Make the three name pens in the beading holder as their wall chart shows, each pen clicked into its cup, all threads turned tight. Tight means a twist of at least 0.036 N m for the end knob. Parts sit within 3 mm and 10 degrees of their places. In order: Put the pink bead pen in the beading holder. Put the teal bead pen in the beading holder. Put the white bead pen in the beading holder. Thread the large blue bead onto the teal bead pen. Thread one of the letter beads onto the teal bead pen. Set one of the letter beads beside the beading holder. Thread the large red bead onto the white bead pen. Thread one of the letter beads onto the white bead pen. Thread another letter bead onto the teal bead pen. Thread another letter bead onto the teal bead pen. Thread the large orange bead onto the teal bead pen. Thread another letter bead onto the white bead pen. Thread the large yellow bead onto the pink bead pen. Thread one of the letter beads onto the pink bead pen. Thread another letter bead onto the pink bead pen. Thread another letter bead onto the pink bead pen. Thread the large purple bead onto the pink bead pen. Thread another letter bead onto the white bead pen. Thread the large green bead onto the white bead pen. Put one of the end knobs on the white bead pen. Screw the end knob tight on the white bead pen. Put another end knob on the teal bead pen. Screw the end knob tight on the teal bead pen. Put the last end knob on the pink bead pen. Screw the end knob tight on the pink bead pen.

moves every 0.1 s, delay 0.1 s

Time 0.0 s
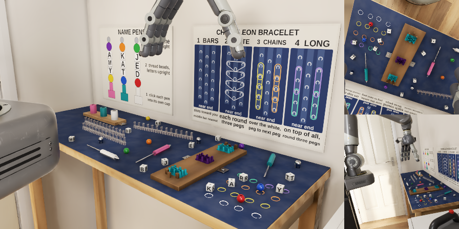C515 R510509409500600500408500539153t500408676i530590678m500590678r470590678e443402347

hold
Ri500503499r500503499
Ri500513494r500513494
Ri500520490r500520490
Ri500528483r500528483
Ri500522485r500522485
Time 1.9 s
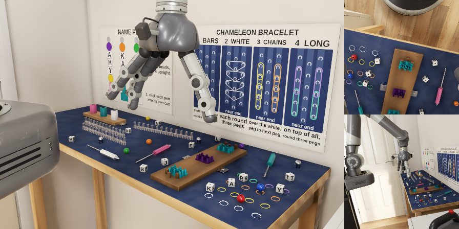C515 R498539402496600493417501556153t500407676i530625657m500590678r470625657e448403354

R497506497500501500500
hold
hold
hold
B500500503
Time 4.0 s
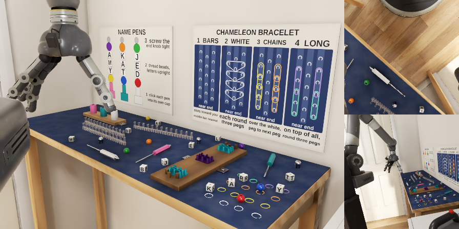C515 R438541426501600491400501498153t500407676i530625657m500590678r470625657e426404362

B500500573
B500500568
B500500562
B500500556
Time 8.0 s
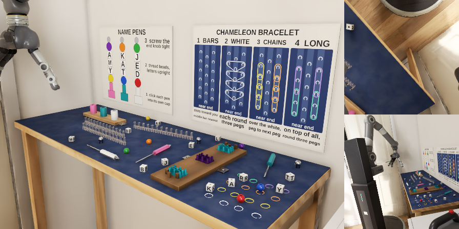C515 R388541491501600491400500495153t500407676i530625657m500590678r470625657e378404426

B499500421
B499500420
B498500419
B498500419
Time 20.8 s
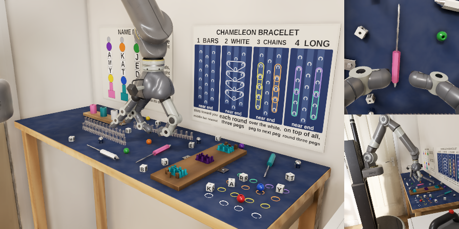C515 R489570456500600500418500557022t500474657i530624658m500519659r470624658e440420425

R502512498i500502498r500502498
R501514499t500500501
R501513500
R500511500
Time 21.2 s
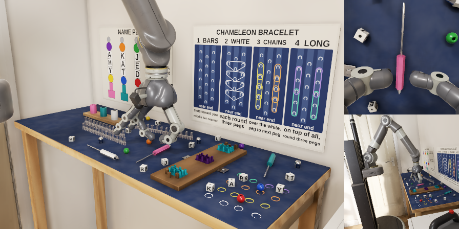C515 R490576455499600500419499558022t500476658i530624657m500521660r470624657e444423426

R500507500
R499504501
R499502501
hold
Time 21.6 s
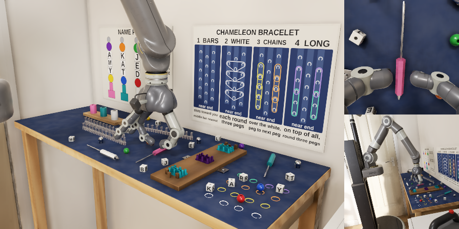C515 R490579455500600500419500558022t500476658i530625657m500521660r470625657e446425428

hold
R501506499t500505500m500496500
R501512499499500499500t500506500m500495500
R501511500
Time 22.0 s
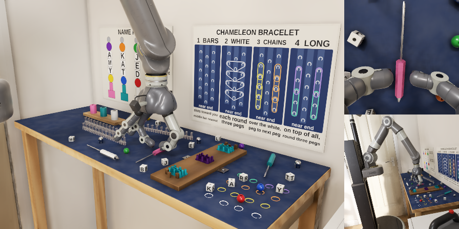C515 R490581455500600500419500558019t500478658i530625657m500520660r470625657e447426428

R500506501t500504500m500495500
R500502500t500503500m500495500
Rt500503500m500495500
Rt500504500m500495500
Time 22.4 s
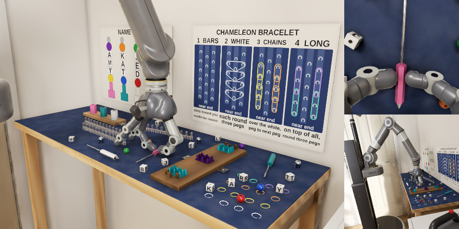C515 R490583455500600499419501558008t500483658i530625657m500514660r470625657e448428430

Rt500501500m500500501
Rt500500499i500499501m500498499r500499501
Rt500501498i500493506m500495497r500493506
R500497500
R500491500t500503498i500492506r500492506
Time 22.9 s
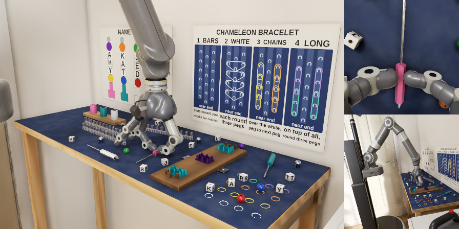C515 R490583455501600499419501558006t500483658i530623658m500512660r470623658e448428430

R499480500500499500500i500492506r500492506
R497469502499497500500i500492506r500492506
R491461506496490499500i500492505r500492505
R482457511492481498500i500492505r500492505
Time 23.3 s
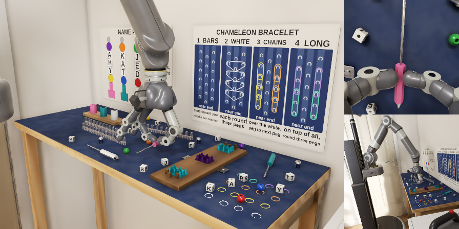C515 R490575455501600499417501556005t500484658i530613666m500511660r470613666e443423427

R475459517487471497500
R472462521483463495500i500493504r500493504
R474466524480460492500
R478468527479459490500
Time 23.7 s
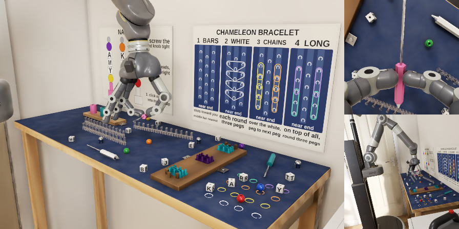C515 R480557462510598484402513517005t500484658i530605671m500511660r470605671e425414429

R483470534478459488500
R487473541478460486500
R489478549479463485500
R489483556481466483500
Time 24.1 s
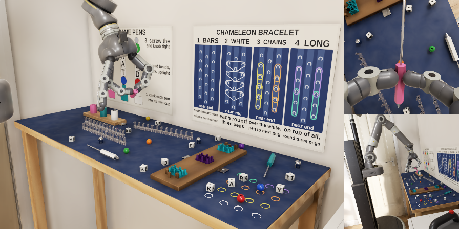C515 R473543475542586471416525451005t500484658i530601673m500511660r470601673e411411436

R486488560483469483500
R482493561485472483500
R478497560487475484500
R475500559489476484500
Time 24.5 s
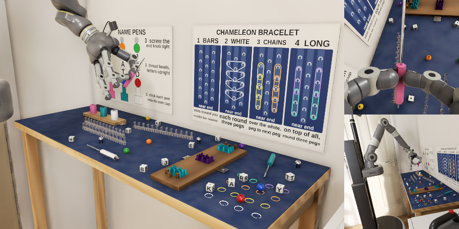C515 R467536501573565479455523414005t500484658i530601673m500511660r470601673e402418451

R472504557491478485500
R468506555492479485500
R466508552493480485500
R462510549494480486500
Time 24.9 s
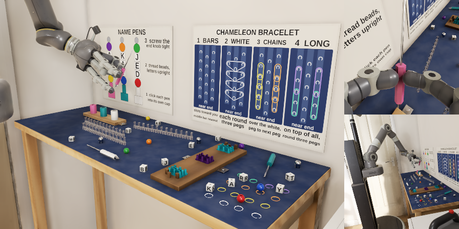C515 R455537526589546498490515402005t500484658i530601673m500511660r470601673e390428465

R459511546495481486500
R457513543496482487500
R457517538497484488500
R461522531498485490500
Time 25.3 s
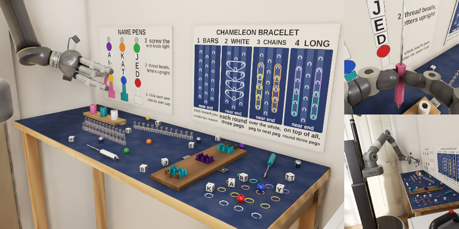C515 R437541546594528520520506402005t500484658i530601673m500511660r470601673e375441475

R472527520498489493500
R484529511499494496500
R493524505500497498500
R498516501
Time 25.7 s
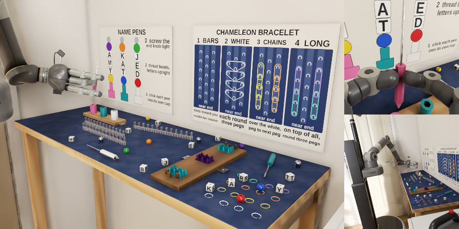C515 R424551556592518534535500406005t500484658i530601673m500511660r470601673e364455481

R500507499
R501502499
hold
R500500500
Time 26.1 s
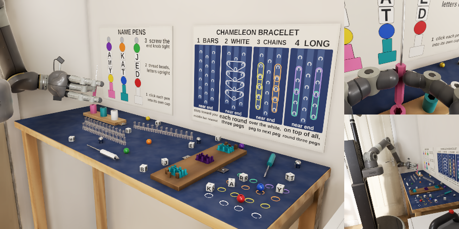C515 R424556557592517535536500407005t500484658i530601673m500512660r470601673e363458482

hold
R499501500
R499502501501501500500
R499504500
R499506499
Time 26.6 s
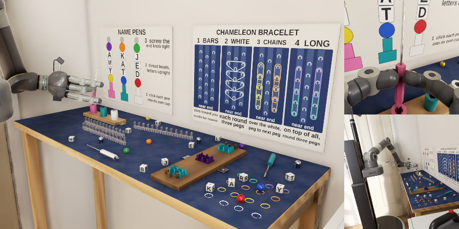C515 R423556557592517535535501406005t500484658i530601673m500512660r470601673e363459483

R498507499
R496507499e502505503
R494506498e501503502
R494505497
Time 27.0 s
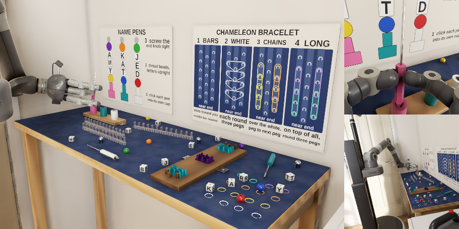C515 R422560556592517535535501406005t500484658i530601673m500512660r470601673e363461484

R496506498
R498509500t500503499i500499500m500495497r500499500
R500511500
R500511499
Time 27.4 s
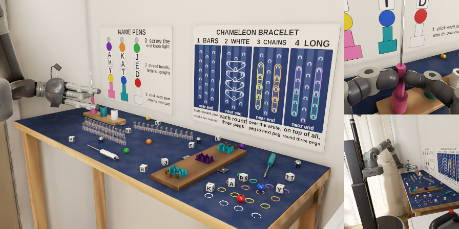C515 R421563556592517535535501406005t500484658i530600674m500512660r470600674e362464485

R499508500
R499504500
R499502500500500501500
hold
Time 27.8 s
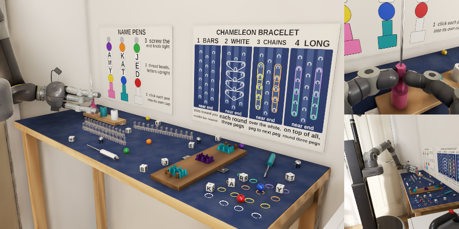C515 R421566556592517534535501406005t500484658i530600674m500512660r470600674e361467486

hold
R500502500t500504498i500502499m500492496r500502499
R500504500t500509495i500504498m500486491r500504498
R500504500t500513492i500502499m500479486r500502499
R500505500t500514492i500498501m500477485r500498501
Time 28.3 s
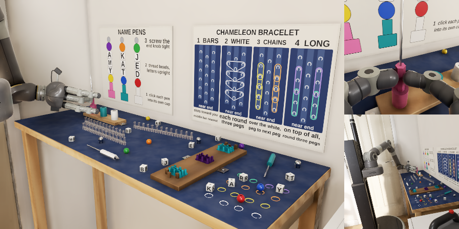C515 R421566556592517534535501406005t500484658i530601673m500512660r470601673e361467486

R500506499i500495503r500495503
R500507499t500514491i500494503r500494503
Rm500477484
Ri500497501r500497501
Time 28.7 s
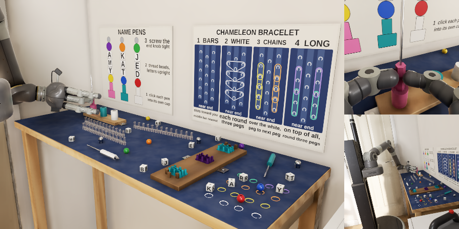C515 R421567556592517534535502406005t500484658i530598675m500512660r470598675e361468486

R499504500
R499501500
R499499500
R499497500
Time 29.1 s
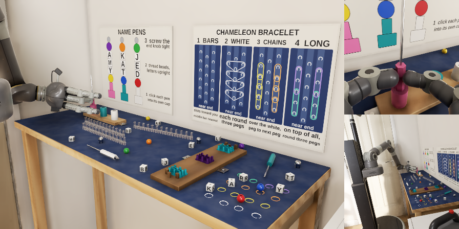C515 R421567556592518534535501406005t500484658i530595676m500512660r470595676e361467486

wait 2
R499498500t500508496m500488493
R499500500t500499500m500499500
Rt500498500m500501500
R498500499t500497500m500503500
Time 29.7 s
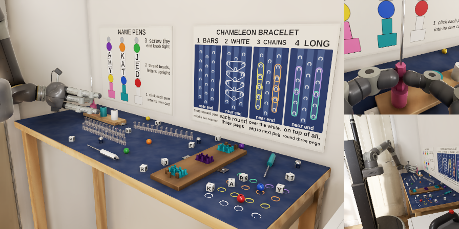C515 R421567556592517534535501406005t500484659i530595676m500512660r470595676e361467486

R496498496t500496500m500504500
R494494490499500502500t500492500i500508496m500509500r500508496
R495487477498501505500t500494500i500519490r500519490
R499481464498503508500i500520488r500520488
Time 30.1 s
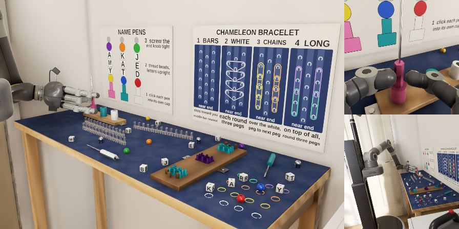C515 R419565554592519535535501406014t500480658i530597675m500516661r470597675e361465484

R508479455497509512500i500518488m500502500r500518488e525451481
R518479450497517514500i500512491r500512491e535454481
R525482451498528514500i500508493r500508493e537467486
R527486453498538514500t500501500i500504496r500504496e538481493
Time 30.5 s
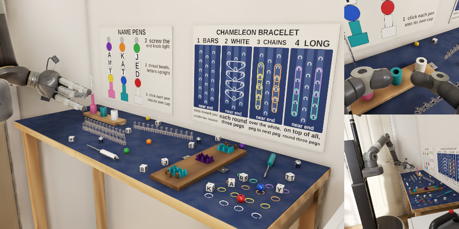C515 R422557535591535522523502403023t500476658i530620661m500522661r470620661e370445477

R528490456500544514500i500503498r500503498e541491498
R530492456502547514500
R533493455505548513500
R535494456507548512500
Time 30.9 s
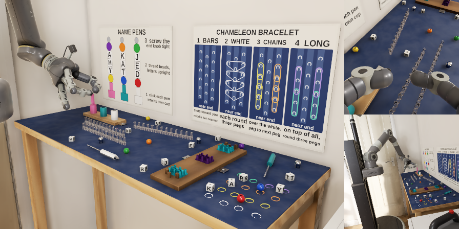C515 R434552514579553468461502408022t500476658i530625657m500522661r470625657e387438474

R536495456508548511500
R538496455510548510500
R539497454512547508500
R540498454513547505500
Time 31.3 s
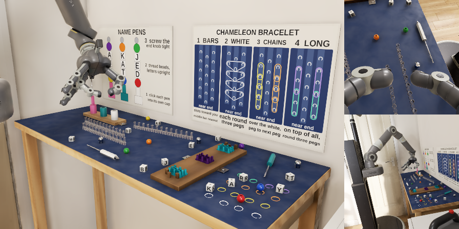C515 R449551494532569435410500456022t500477658i530625657m500522661r470625657e410435468

R540499454513547503500
R541500454514547501500
R542501454514546498500
R542501454513546496500
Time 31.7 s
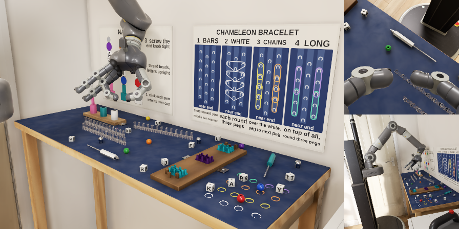C515 R465551474484582445403498525022t500477658i530625657m500522661r470625657e431429453

R541503456513546494500
R541504457512546491500
R542504458509546489500
R542505459508545488500
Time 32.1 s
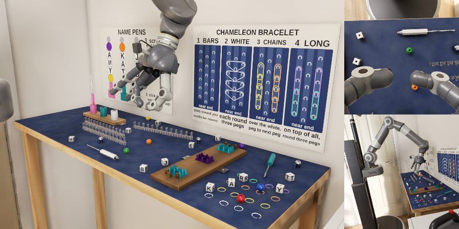C515 R483552456465592481442495581022t500477658i530625657m500522661r470625657e441424434

R543507461506545487500
R544508463503546487500e503497484
R546510467501546488500
R548512470499546490500
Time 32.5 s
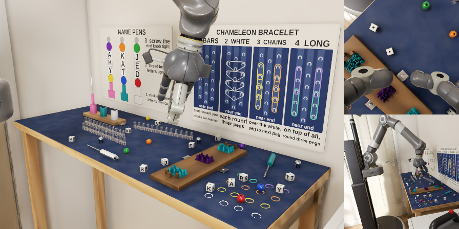C515 R502555440480598509506492599022t500477658i530625657m500522661r470625657e444422423

R551514473498547494500
R553516477499548496500
R555518484499548497500
R556520490499548498500
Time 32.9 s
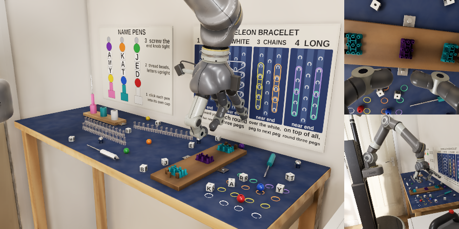C515 R525561429498599515570491571022t500477658i530625657m500522661r470625657e452428424

R555523499499548499500e525542527
R554524508499548499500e523548532
R549524516500545498500e518549531
R541523520500540498500
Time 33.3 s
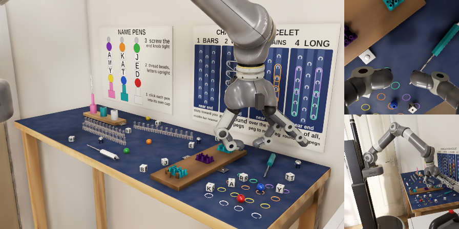C515 R549570428507599511600492505022t500477658i530625657m500522661r470625657e463447435

R529518517499529498500
R518512513499518498500
R508506507500508498500
hold
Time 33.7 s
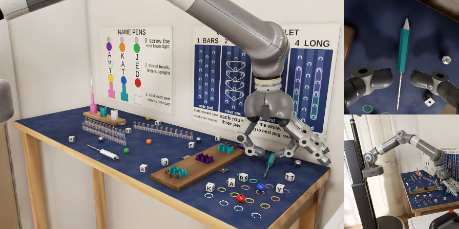C515 R563578435512599505591491459022t500477658i530625657m500522661r470625657e467464444

hold
R500500500
R501501500t500504500m500495500
R501507499500501499500t500505500
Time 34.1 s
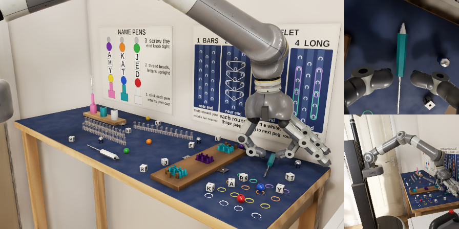C515 R563579435513599505590490458022t500477658i530625657m500522661r470625657e467464444

R500512498m500494500
R499511499t500504500m500494500
R500507500t500503500m500494500
Rt500504500m500494500
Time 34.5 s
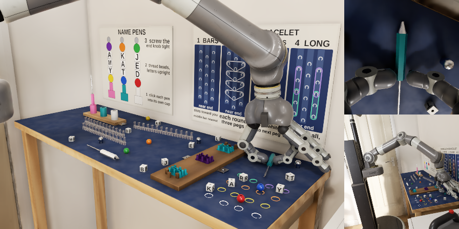C515 R563583435514599505590490457011t500481658i530625657m500515661r470625657e468466444

Rt500501499m500494499
Ri500499501m500497498r500499501
Rt500502497i500493506m500495496r500493506
hold
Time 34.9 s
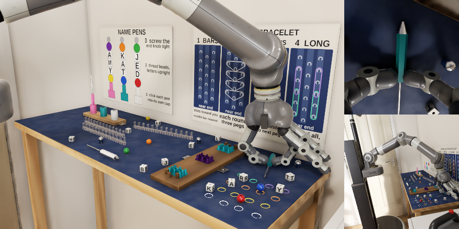C515 R563583435514599505590489458006t500482658i530625657m500512661r470625657e468467444

Rt500504498i500492506r500492506
R499496500i500492506m500496498r500492506
R498492501i500492506r500492506
R491483507i500492505m500495498r500492505
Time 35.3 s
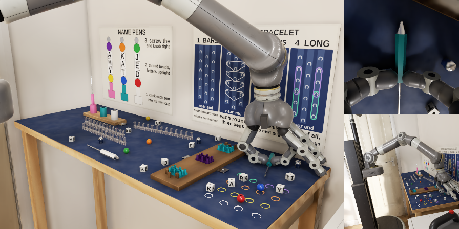C515 R563583435514599505590490457005t500483657i530615664m500511660r470615664e468466444

R481477514i500492505r500492505
R469472523i500493504r500493504
R459472531i500493504r500493504
R453475535500502500500
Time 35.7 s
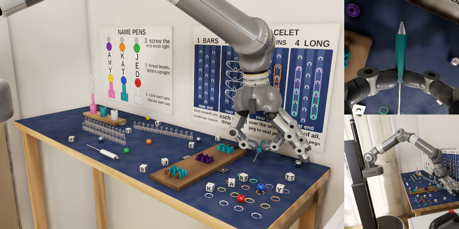C515 R555574441515599505590489457005t500483657i530606671m500511660r470606671e460456449

R450479537500506501500e454472527
R448483539500513501500
R449486540499521501500
R450489538499526501500
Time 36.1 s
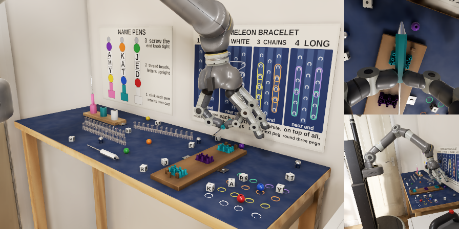C515 R533564457516599505585489448005t500483657i530601673m500511660r470601673e439442459

R452490537500529501500
R452492537500530501500e445509531
R451493539499531501500e444514530
R450493541499532501500e444517527
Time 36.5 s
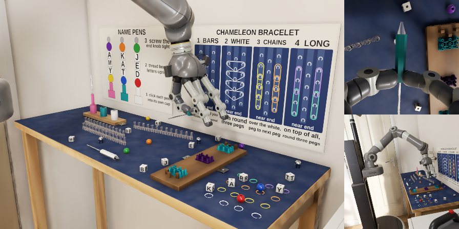C515 R511559472516599498556490418005t500483657i530601673m500511660r470601673e415441472

R449494542500532501500e445520523
R449495542500532501500
R449495542499533501500
R450496543499533501500
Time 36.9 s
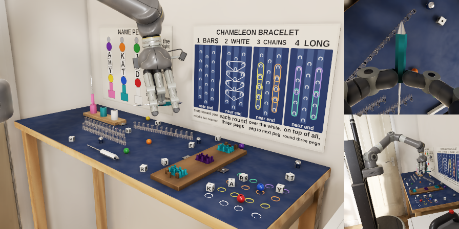C515 R489556490513599491510490401005t500483657i530601673m500511660r470601673e390449482

R450497543500532501500
R450498544501531502500
R451498543501529504500
R455498541505523508500
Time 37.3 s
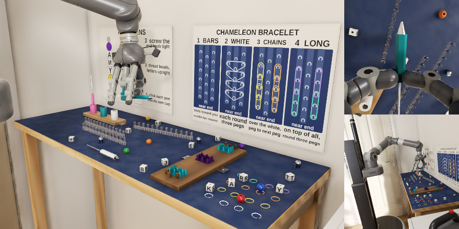C515 R466554508506599487462490408005t500483657i530601673m500511660r470601673e372459485

R460499538510516514500e501496498
R466500532516509520500
R473500527521504524500
R477500524523502527500
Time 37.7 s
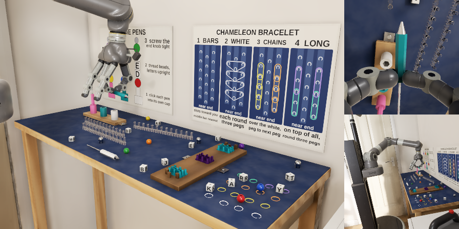C515 R447554524485599501441492420005t500483657i530601673m500511660r470601673e371458484

R479501523524501527500
R480501525525501527500
R481501526525502528500e553504500
R485502525524502526500
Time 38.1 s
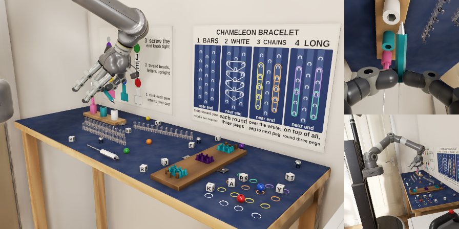C515 R436554536449580532442496419005t500483657i530601673m500511660r470601673e391451482

R488504523522502524500
R491504518517502519500
R496504512511502512500
R498502506505501506500
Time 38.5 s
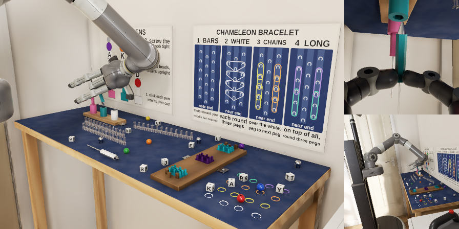C515 R429555546428545553441499419005t500483657i530601673m500511660r470601673e410457483

R500501502502501503500
hold
hold
hold
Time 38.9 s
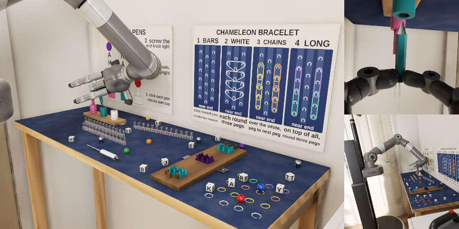C515 R429555547426538556440500420005t500483657i530601673m500511660r470601673e414460484

R499501500500501500500
R500504499
R501506499
R504507497
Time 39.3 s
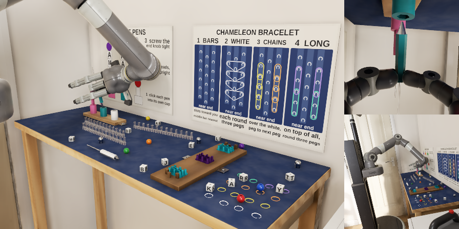C515 R429556547427538556439500421005t500483657i530601673m500511660r470601673e414460484

R505506496
R507503494
R508501493
R508501493
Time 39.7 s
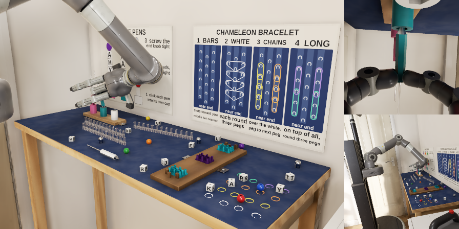C515 R431559546427538556439500421005t500483658i530601673m500511660r470601673e416462484

R507502495
R504505498
R501508499t500502499
R500511499i500501499m500495497r500501499
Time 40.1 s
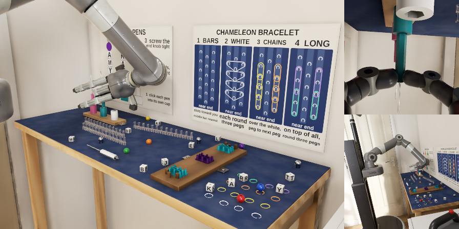C515 R433560544426538556439500421006t500483658i530601673m500512661r470601673e419463483

R500511500i500504498m500496497r500504498
R500508500i500506497r500506497
R500505500i500506496r500506496
Ri500505497r500504497
